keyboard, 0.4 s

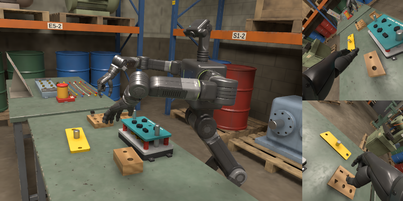R -258 388 1450, 1 100 1, -82 1 -57, 23, tips 15 20 124, 15 74 125, 6 43 74, -10 40 66, -21 39 59. L -86 372 913, 0 100 0, 64 0 -77, 23, tips 69 -88 86, 31 -122 114, 6 -130 121, -20 -123 115, -44 -104 100. Base. Camera 589, 1 27 96, 100 -5 0

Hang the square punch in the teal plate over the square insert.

R> a70 f33 w61 e2 L> x1
